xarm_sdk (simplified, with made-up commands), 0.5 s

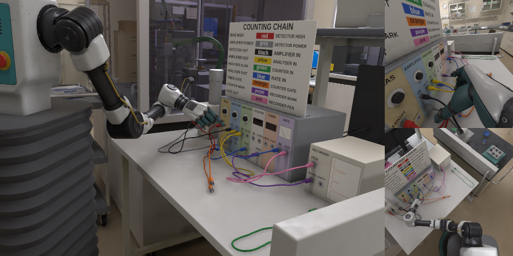R 465 -476 934, 34 -63 -69, -73 -64 23, 71, tips 15 -12 123, 15 104 124, 6 43 74, -10 40 66, -21 39 59. Base. Camera -768 -720 1266, 93 25 -27, 27 -96 3
arm.set_servo_cartesian([464.7, -476.4, 934.2, 162.0, -43.2, -36.2])
arm.set_gripper_position(630)
arm.move_thumb(15.0, -12.4, 123.0)
arm.move_index(14.8, 104.5, 124.1)
arm.move_middle(5.9, 43.2, 74.2)
arm.move_ring(-9.9, 40.0, 65.8)
arm.move_little(-20.9, 39.2, 59.3)
base.move(0.0, 0.0, 0.0)

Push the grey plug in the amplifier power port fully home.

arm.set_servo_cartesian([469.1, -470.2, 942.5, 159.3, -43.3, -32.1])
arm.set_gripper_position(450)
arm.move_thumb(15.0, 2.7, 124.3)
arm.move_index(14.8, 90.5, 125.7)
arm.move_ring(-10.0, 39.9, 65.7)
arm.move_little(-21.3, 39.2, 58.7)
base.move(0.3, 0.1, 0.0)
